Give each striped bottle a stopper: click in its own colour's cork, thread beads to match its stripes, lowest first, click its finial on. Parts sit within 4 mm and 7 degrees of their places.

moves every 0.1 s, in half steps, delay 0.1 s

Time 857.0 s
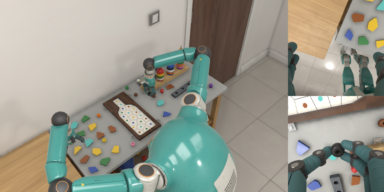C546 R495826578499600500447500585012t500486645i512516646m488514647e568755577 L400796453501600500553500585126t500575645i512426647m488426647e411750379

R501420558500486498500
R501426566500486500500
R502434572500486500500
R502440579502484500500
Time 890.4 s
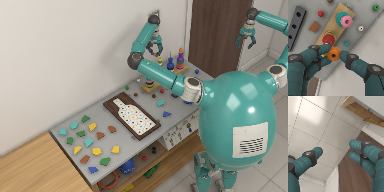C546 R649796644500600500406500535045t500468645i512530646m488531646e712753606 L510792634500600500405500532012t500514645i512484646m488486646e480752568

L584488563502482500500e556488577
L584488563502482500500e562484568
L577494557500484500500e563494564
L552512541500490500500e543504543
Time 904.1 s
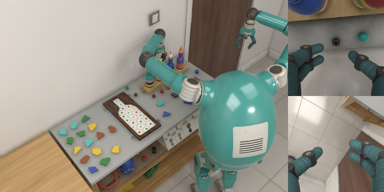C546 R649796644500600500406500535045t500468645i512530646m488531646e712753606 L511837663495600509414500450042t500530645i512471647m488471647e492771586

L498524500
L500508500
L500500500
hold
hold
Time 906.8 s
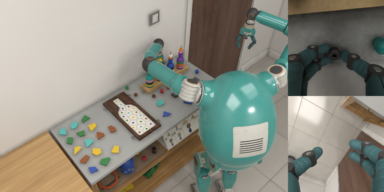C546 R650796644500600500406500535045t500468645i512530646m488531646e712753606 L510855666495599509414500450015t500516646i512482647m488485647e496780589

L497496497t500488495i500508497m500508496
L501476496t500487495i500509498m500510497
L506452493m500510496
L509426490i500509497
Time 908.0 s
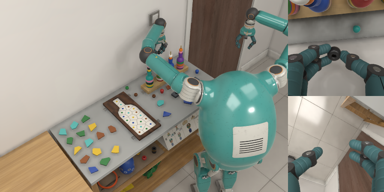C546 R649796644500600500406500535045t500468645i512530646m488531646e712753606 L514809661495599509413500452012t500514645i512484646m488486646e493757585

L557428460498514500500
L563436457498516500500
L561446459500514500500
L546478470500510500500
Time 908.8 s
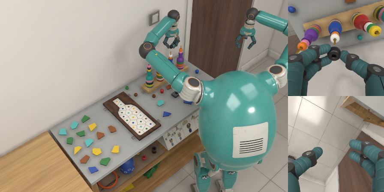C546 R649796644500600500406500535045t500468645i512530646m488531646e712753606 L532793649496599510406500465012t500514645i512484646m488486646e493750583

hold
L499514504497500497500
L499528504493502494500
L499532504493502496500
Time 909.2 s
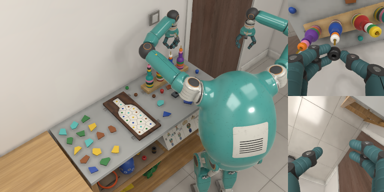C546 R650796644500600500406500535045t500468645i512530646m488531646e712753606 L532794649497600508406501465012t500514645i512484646m488486646e493751583

L500528502
L500528500
L500528500
L500532500
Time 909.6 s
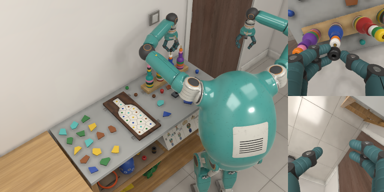C546 R650796644500600500406500535045t500468645i512530646m488531646e712753606 L532801650499600505406501466012t500514645i512484646m488486646e492754584

L500534500
L500520500
hold
hold
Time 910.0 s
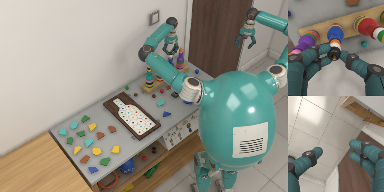C546 R649796644500600500406500535045t500468645i512530646m488531646e712753606 L532807650499600505406501466012t500514645i512484646m488486646e492757584

L500500500500498500500t500492497i500507498m500507498
Lt500497499i500502499m500503499
Lt500501500i500499500m500499500
L500496500t500502500i500498500m500498500
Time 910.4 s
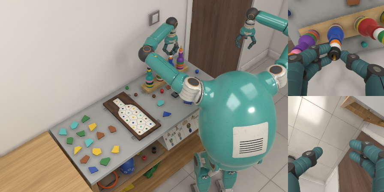C546 R649796644500600500406500535045t500468645i512530646m488531646e712753606 L532807650499600505406501465014t500515645i512483646m488485646e492757584

L498478500t500503500i500497500m500497500
L494454499t500504500i500496500m500496500
L478436491t500513500i500488500m500487500
L457430482i500490500m500489500
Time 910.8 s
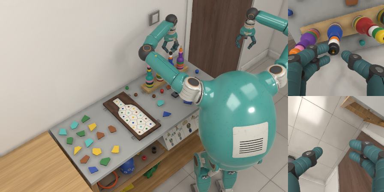C546 R650796644500600500406500535045t500468645i512530646m488531646e712753606 L531800650499600505406501465021t500519645i512479646m488481647e492755584

L430450474502502500500i500494500
L411476467
L404494463
L404498463500500502500
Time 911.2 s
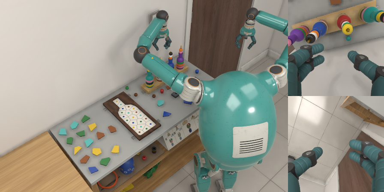C546 R649796644500600500406500535045t500468645i512530646m488531646e712753606 L514791643499600506406501466041t500530645i512471646m488472647e485751575

L406498464501500502500
L404498463e467496439
L404498463e473494440
L404500463501500502500
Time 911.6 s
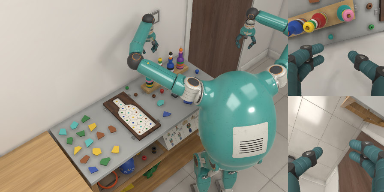C546 R650796644500600500406500535045t500468645i512530646m488531646e712753606 L493791635498600507406501466041t500530645i512471646m488471647e477751562

L404500463
L404496463502500500500
L404500463502500500500
L407508466501500502500
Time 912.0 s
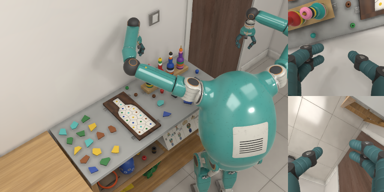C546 R649796644500600500406500535045t500468645i512530646m488531646e712754606 L469791626498600509406501466041t500530645i512471646m488471647e472751548

L418532471
L436560477501498502500
L462584487
L487596495
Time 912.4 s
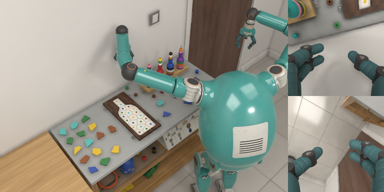C546 R649796644500600500406500535045t500468645i512530646m488531646e712754606 L454803621496599510406500465041t500530645i512471646m488471647e469753542

L498602500
L500602502
L500602502
L500602500e498518508
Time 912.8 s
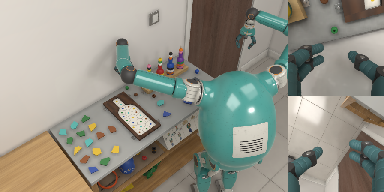C546 R650796644500600500406500535045t500468645i512530646m488531646e712754606 L454825621496599510406500465041t500530645i512471646m488471647e468758541

L500602500e499520514
L500594502e500524518
L500576500
L500550500
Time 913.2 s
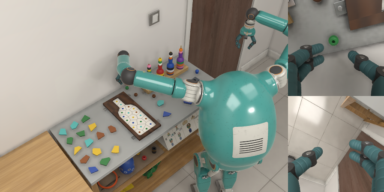C546 R649796644500600500406500535045t500468645i512530646m488531646e712754606 L454846621496599509406500465041t500530645i512471646m488471647e468763545

L500524500
hold
hold
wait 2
L502506500t500496500i500504500m500504500
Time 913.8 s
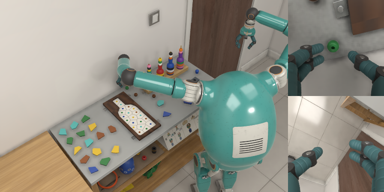C546 R649796644500600500406500535045t500468645i512530646m488531646e712754606 L454849621496599510406500465041t500530645i512471646m488471647e468764546

L504514499t500495500m500505500
L504520499i500504500m500505500
L504522499t500495500i500504500m500505500
L502520499t500495500i500504500m500505500
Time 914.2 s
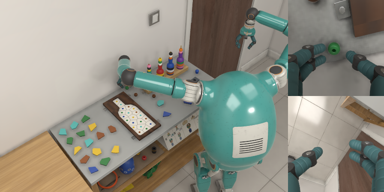C546 R650796644500600500406500535045t500468645i512530646m488531646e712754606 L455851621496599510406500465033t500525645i512475646m488476647e468765546

L500516500t500495500i500504500m500505500
L500510500t500495500i500504500m500505500
Lt500495500i500504500m500505500
Lt500495500i500504500m500505500
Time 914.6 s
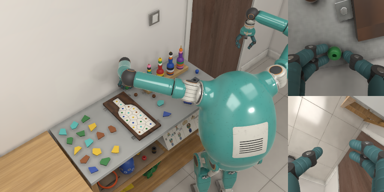C546 R650796644500600500406500535045t500468645i512530646m488531646e712754606 L455855621496599510406500465022t500520645i512479646m488481647e468766547

Lt500495500i500504500m500505500
Lt500495500i500504500m500505500
Lt500501500m500500499
L498500500t500497499i500502500m500503499
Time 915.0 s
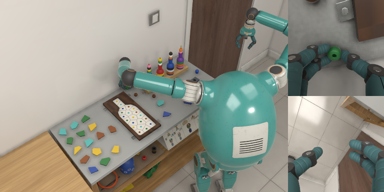C546 R650796644500600500406500535045t500468645i512530646m488531646e712754606 L455855621497599510406500465015t500515646i512482646m488485647e468766547

L498494500t500492496i500505498m500507497
L498472500t500486494i500508497m500510496
L500446500i500509497m500510496
L504420501
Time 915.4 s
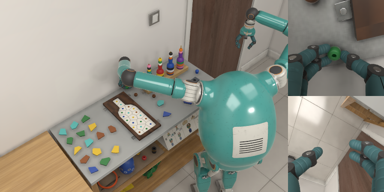C546 R649796644500600500406500535045t500468645i512530646m488531646e712754606 L455851621496599510406500465012t500514645i512483646m488486646e468764545

L508402502500502500500
L517394506
L526396512498502500500
L539402517498504500500
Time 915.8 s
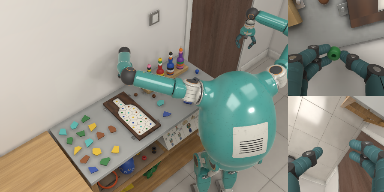C546 R649796644500600500406500535045t500468645i512530646m488531646e712754606 L458829622496599510406500466012t500514645i512483646m488486646e469758542

L552410522498506500500
L563420529500506500500e510482527
L572432535500508500500e513484534
L584444538500510500500e515490542
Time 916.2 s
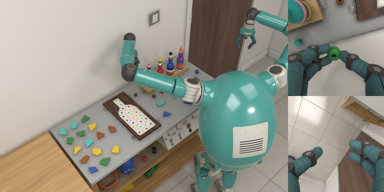C546 R649795644500600500406500535045t500468645i512530646m488531646e712753606 L470810627496599510404500470012t500514645i512483646m488486646e471754547

L589456541498510500500e519496552
L592466544498510500500e524494557
L594474544500510498500
L596478545500510498500
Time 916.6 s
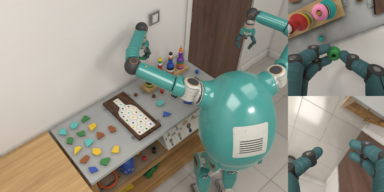C546 R649796644500600500406500535045t500468645i512530646m488531646e712754606 L487801635497600509403499477012t500514645i512483646m488486646e474753557

L596482545500510500500
L596482545500510500500
L598482545500510500500
L598480545500510498500
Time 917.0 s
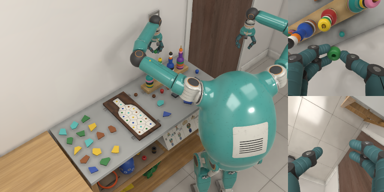C546 R649796644500600500406500535045t500468645i512530646m488531646e712754606 L511796646498600510401500486012t500514645i512483646m488486646e485752575

L597482543500510498500
L597482543502510500500
L596482545502510500500
L596482545500510500500
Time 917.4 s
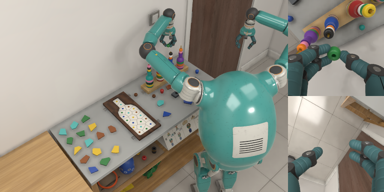C546 R649796644500600500406500535045t500468645i512530646m488531646e712754606 L533792656499599510400500493012t500514645i512483646m488486646e499751588

L591486542500510500500
L563508529502508500500
L531526515
L509522504
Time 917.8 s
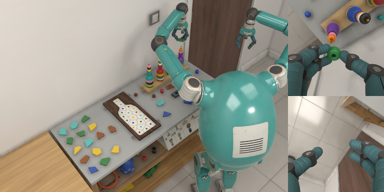C546 R650796644500600500406500535045t500468645i512530646m488531646e712754606 L549791664500599510400500500012t500514645i512483646m488486646e510750595

hold
L500500500
hold
L500502500498500500500
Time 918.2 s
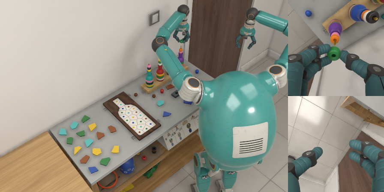C546 R650796644500600500406500535045t500468645i512530646m488531646e712754606 L550793664500599511400500500012t500514645i512483646m488486646e511751596

L500508502494500499500
L499516506492500498500
L499522506492500498500
L501526504494500499500
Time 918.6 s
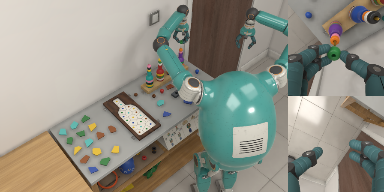C546 R650796644500600500406500535045t500468645i512530646m488531646e712754606 L550797665501600506400501500012t500514645i512483646m488486646e513753598

L500524502496500499500
L500520500
L500522500
L500526500
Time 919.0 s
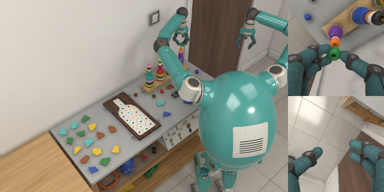C546 R649796644500600500406500535045t500468645i512530646m488531646e712754606 L550801665501600504400501500012t500514645i512483646m488486646e513755598

L500530500t500489496i500509497e494506499
L500528500
L500516500
hold
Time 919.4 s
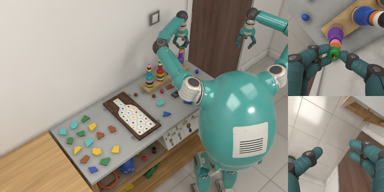C546 R649796644500600500406500535045t500468645i512530646m488531646e712753606 L550807665501600504400501500012t500514645i512483646m488486646e512757598

hold
Lt500493497i500506498m500506498
Lt500498499i500502499m500502499
Lt500501500i500499500m500499500
L500496500t500502500i500498500m500498500
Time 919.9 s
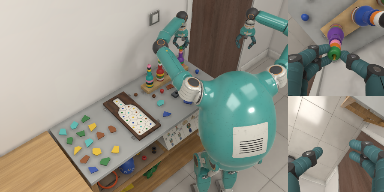C546 R650796644500600500406500535045t500468645i512530646m488531646e712754606 L550807665501600504400501500014t500515645i512483646m488485646e512757598

L500478500t500503500i500497500m500497500
L505456495500502500500t500504500i500496500m500496500
L524446477500508500500t500513500i500488500m500487500
L545454457500514502500t500513500m500487500
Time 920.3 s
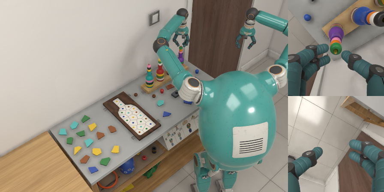C546 R649796644500600500406500535045t500468645i512530646m488531646e712754606 L551801664501600504400501501021t500519645i512479646m488482646e513755598

L559488442498518501500i500493500
L566522435498520501500t500505500i500497500
L568540436498520501500
L569542434498520500500
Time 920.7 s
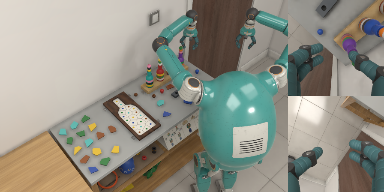C546 R649796644500600500406500535045t500468645i512530646m488531646e712754606 L566801649500600503401500517044t500531645i512470646m488470646e512753597

L569542434498522500500
L569540434498522501500
L569542434496520501500
L566544435496520499500
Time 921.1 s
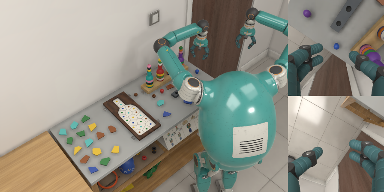C546 R650796644500600500406500535045t500468645i512530646m488531646e712754606 L582810634500600501405500533044t500531645i512470646m488470646e515757599

L564548437498520500500
L561554440498520500500
L553568449498516500500
L542582460498512500500
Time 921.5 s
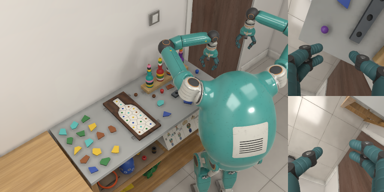C546 R650796644500600500406500535045t500468645i512530646m488531646e712753606 L594821622500600500411500545044t500531645i512470646m488470646e520761602

L529590474498508500500
L516592485500506500500
L505576495
L502552499
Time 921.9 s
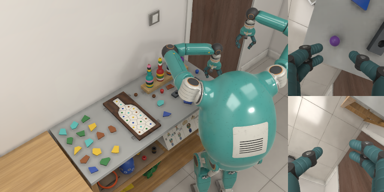C546 R649796644500600500406500535045t500468645i512530646m488531646e712754606 L599840617500600499413500550044t500531645i512470646m488470646e525771605

L500526500
hold
hold
hold
L499508498t500495500i500504500m500505500
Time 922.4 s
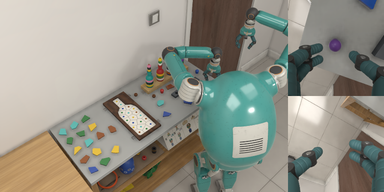C546 R649796644500600500406500535045t500468645i512530646m488531646e712753606 L599845617500600500413500550044t500531645i512470646m488470646e526776605

L499516498
L499524496500498502500t500495500i500504500
L499526498t500495500i500504500m500505500
L499522498t500495500i500504500m500505500e500506500
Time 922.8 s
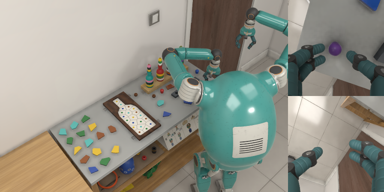C546 R649796644500600500406500535045t500468645i512530646m488531646e712754606 L599849616499600499413500549035t500526645i512474646m488474646e526777605

L498518500t500495500i500504500e500502500
L500510500t500495500i500504500m500505500
L500504500t500495500i500504500m500505500
Lt500495500i500504500
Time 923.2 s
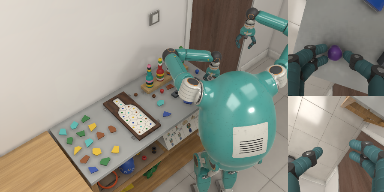C546 R649796644500600500406500535045t500468645i512530646m488531646e712754606 L599852616499600499413500549024t500520645i512478646m488480646e526779605

Lt500495500i500504500m500505500
Lt500501500i500504500m500499500
Lt500497499i500501500m500502499
Lt500491496i500505498m500507497
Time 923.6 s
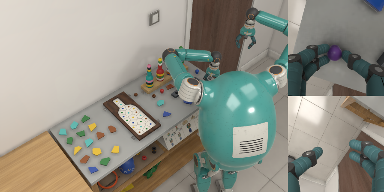C546 R649796644500600500406500535045t500468645i512530646m488531646e712754606 L599852616500600499413500549020t500519646i512481647m488481647e526779605

Lt500485494i500509497m500511496
Lt500488495i500508497m500509497
Lt500490496
L500496500
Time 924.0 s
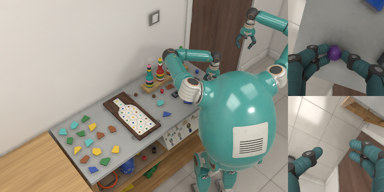C546 R649796644500600500406500535045t500468645i512530646m488531646e712754606 L599852616499600499413500549017t500516645i512481646m488482646e526779605

L500490500
L500474502
L500456502
L494438507
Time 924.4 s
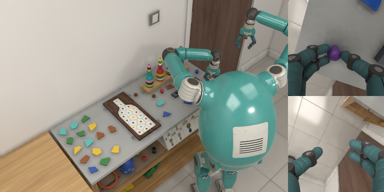C546 R649796644500600500406500535045t500468645i512530646m488531646e712754606 L599848616500600500413500549017t500516645i512481646m488482646e526777605

L487430511500498500500
L479426520500494500500
L471426528500494500500
L460430540500492500500
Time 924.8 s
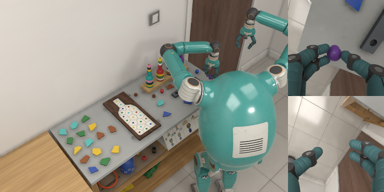C546 R650796644500600500406500535045t500468645i512530646m488531646e712754606 L595833620500600500412500547017t500516645i512481646m488482646e523769604

L451436550500490500500
L444442557500488500500
L439444560500488500500
L438446562500488500500
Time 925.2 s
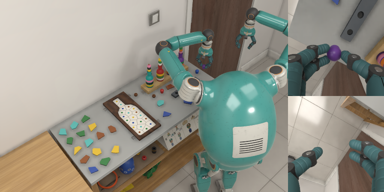C546 R649796644500600500406500535045t500468645i512530646m488531646e712754606 L582817633500600500408500539017t500516645i512481646m488482646e514760600

L438446564500486500500
L438448564500486500500
L438448562500488500500
L437446561500488502500
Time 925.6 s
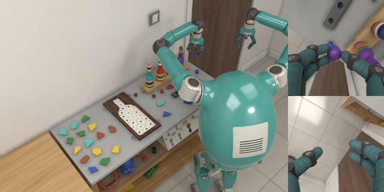C546 R650796644500600500406500535045t500468645i512530646m488531646e712754606 L570807645500600499405501530017t500516645i512481646m488482646e512757598

L438446562500486502500
L440448562502486500500t500489496i500509497
L443450559502488500500t500488496i500510497m500510497
L455462545500492500500t500486495i500511496m500511497
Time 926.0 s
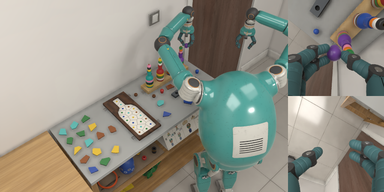C546 R649796644500600500406500535045t500468645i512530646m488531646e712754606 L555794661500600499402500520017t500516645i512481646m488483646e516751599

L468474530500494500500t500486494i500512496m500512496
L484486515t500485494
L497496505501498502500
hold
